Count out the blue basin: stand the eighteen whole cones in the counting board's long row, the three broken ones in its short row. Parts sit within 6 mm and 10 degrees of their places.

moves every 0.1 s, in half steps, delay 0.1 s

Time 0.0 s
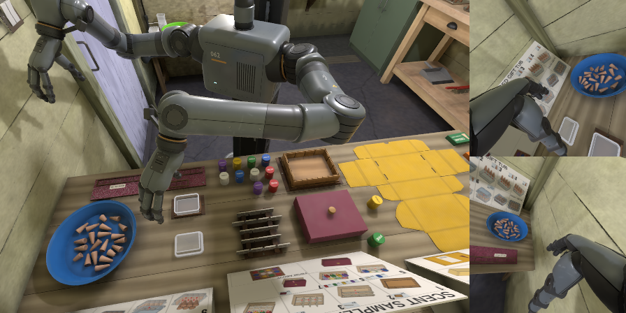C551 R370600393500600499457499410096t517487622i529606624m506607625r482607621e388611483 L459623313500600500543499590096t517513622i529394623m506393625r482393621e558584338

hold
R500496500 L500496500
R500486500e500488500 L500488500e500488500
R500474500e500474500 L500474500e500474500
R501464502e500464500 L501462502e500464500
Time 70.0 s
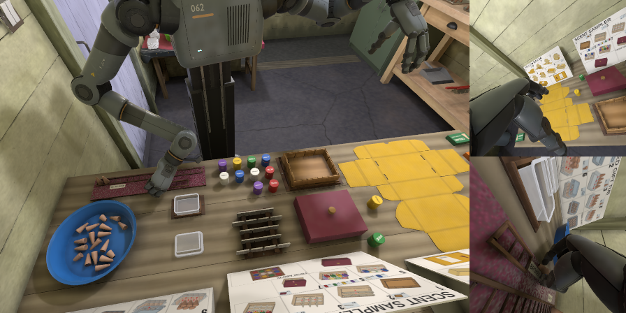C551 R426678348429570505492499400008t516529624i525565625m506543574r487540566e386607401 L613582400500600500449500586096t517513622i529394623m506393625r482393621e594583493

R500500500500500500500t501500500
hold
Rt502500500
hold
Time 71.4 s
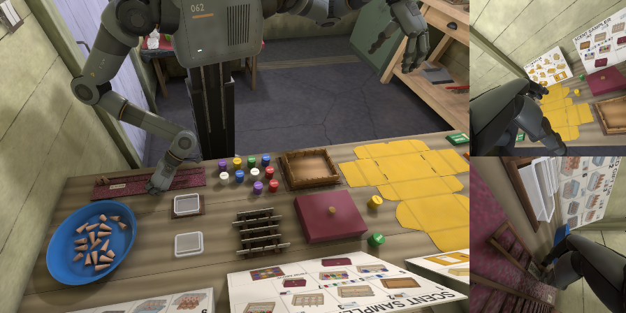C551 R426677348429570504492499400001t517533624i524558626m506543574r487540566e386607401 L613582400500600500449500586096t517513622i529394623m506393625r482393621e594583493

R500492500
R500478500m500500497r500500498
R501464502501500497500
R512450510501502480500
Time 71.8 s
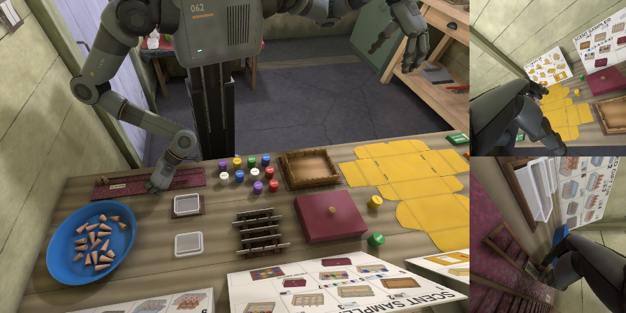C551 R426675348429570504493499400002t517532624i524558625m506544571r487540563e385606401 L613582400500600500449500586096t517513622i529394623m506393625r482393621e594583493

R527444520500504461500t501504499i500496499r500501499
R541458529500506444500
R550478535502506433500e454448543
R552490536502504426500e453436546
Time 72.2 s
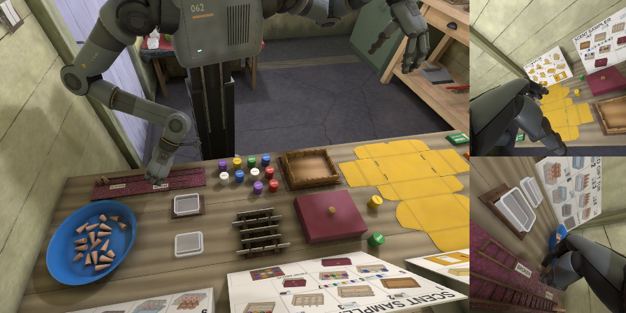C551 R432666352451587506490502401001t517533624i524557625m506544570r487541562e378599407 L613582400500600500449500586096t517513622i529394623m506393625r482393621e594583493

R552498536502502426500e457432550
R552502536504502426500
R551504534506500425500
R553510533506498425500
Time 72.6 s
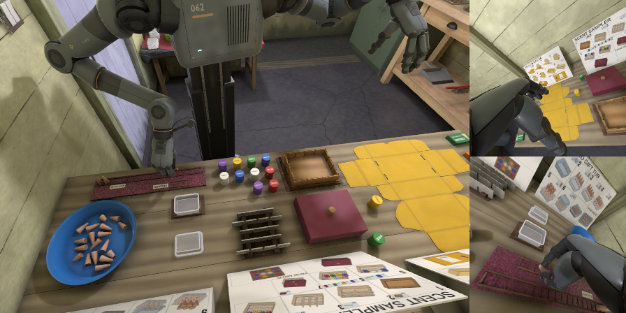C551 R446665360504600509491510401001t517533624i524557625m506544570r487541562e369585417 L613582400500600500449500586096t517513622i529394623m506393625r482393621e594583493

R553518533505498428500
R548528531505496434500
R540538526505496445500
R523538515504496464500
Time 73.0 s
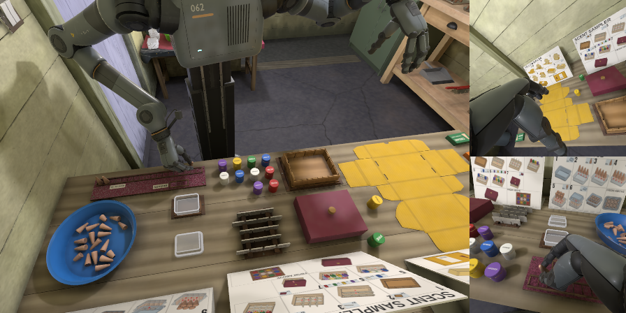C551 R459668368553583514501517401001t517533624i524557625m506544570r487541562e370583432 L613582400500600500449500586096t517513622i529394623m506393625r482393621e594583493

R509534507503498484500
R503520501
hold
R500502500
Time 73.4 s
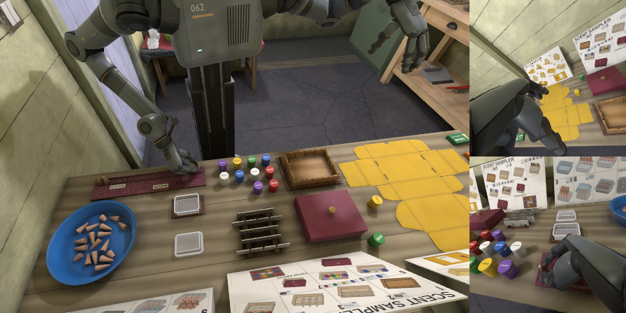C551 R463674370566573517505518402001t517533624i524557625m506544570r487541562e374589437 L613582400500600500449500586096t517513622i529394623m506393625r482393621e594583493

hold
hold
hold
R501506504498500501500
R503510507498502501500
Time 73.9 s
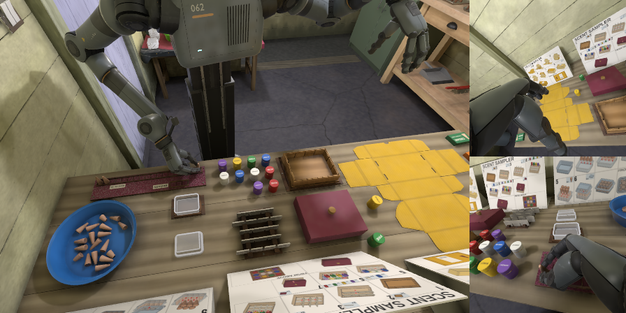C551 R463674370566573517505518402001t517533624i524557625m506544570r487541562e374589436 L613582400500600500449500586096t517513622i529394623m506393625r482393621e594583493

R502512506498502501500
R501514502
hold
hold
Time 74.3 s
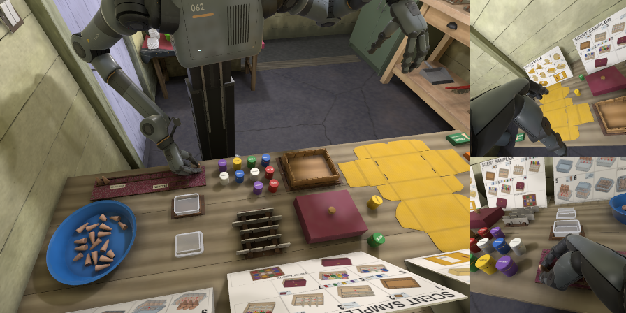C551 R464677371566574515504517401001t517533624i524557625m506544570r487541562e377591440 L613582400500600500449500586096t517513622i529394623m506393625r482393621e594583493

hold
Rt500502500i500498500
Rt500501500i500499500
Rt500499500i500501500
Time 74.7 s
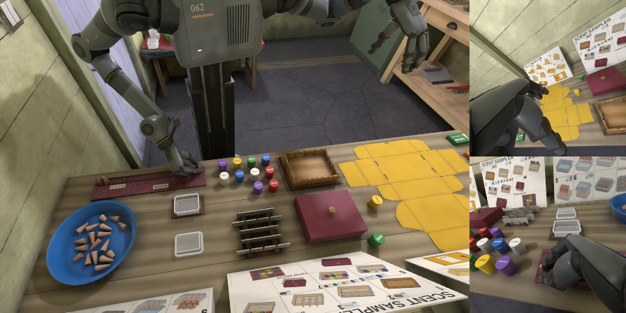C551 R463677371566574515504517402001t517533624i524557626m506544570r487541562e377591440 L613582400500600500449500586096t517513622i529394623m506393625r482393621e594583493

Rt500498500i500502500
Rt500497500i500503500
Rt500497500i500503500
Rt500497500i500505500m500500502r500499502
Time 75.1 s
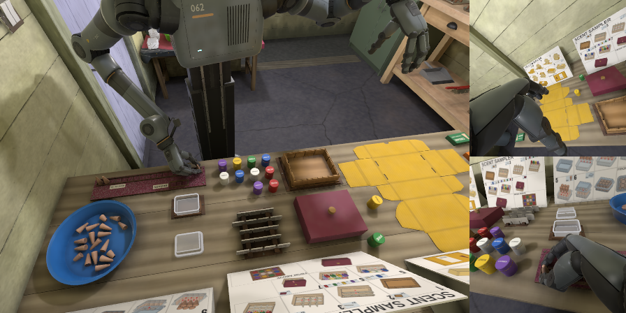C551 R463677371566574515504517402005t517530624i525560626m506544570r487541562e377591440 L613582400500600500449500586096t517513622i529394623m506393625r482393621e594583493

Rt500499500m500500503r500499503
Rm500500504r500499504
hold
hold
Rm500500501
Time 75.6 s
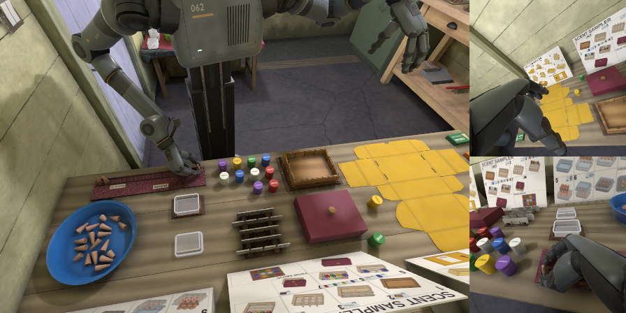C551 R464677371566574515504517402009t517529624i525564626m506543574r487540566e377591440 L613582400500600500449500586096t517513622i529394623m506393625r482393621e594583493

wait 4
R500484500
R500468500
R498462501
R492460497501502502500
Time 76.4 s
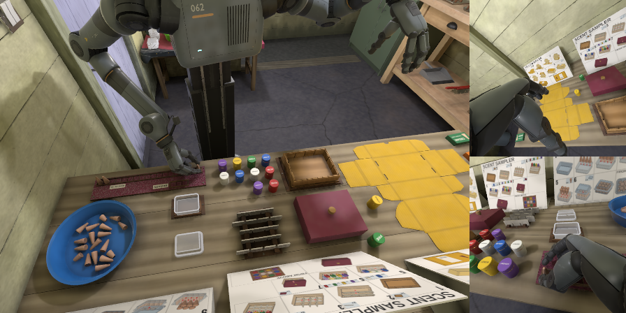C551 R464674371566574515504517401009t517529624i525564626m506543575r487540566e375589439 L613582400500600500449500586096t517513622i529394623m506393625r482393621e594583493

R467456480497510510500e479460495
R436454462496520519500e477450502
R414466447497528527500
R399482438499534532500
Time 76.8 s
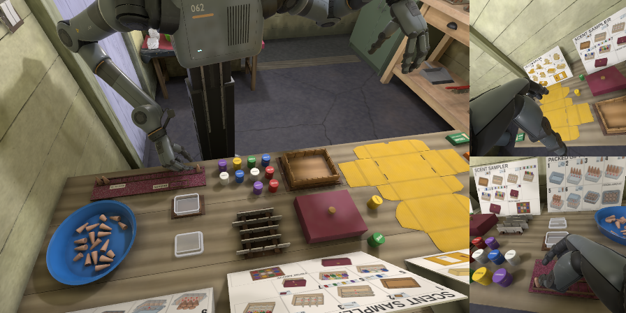C551 R456664367561579509495515401009t517529624i525564626m506543575r487540566e371580439 L613582400500600500449500586096t517513622i529394623m506393625r482393621e594583493

R392492434501536536500e486474480
R391496432503536537500e485480465
R392498430505534536500e486488456
R389500429508534538500e486494447
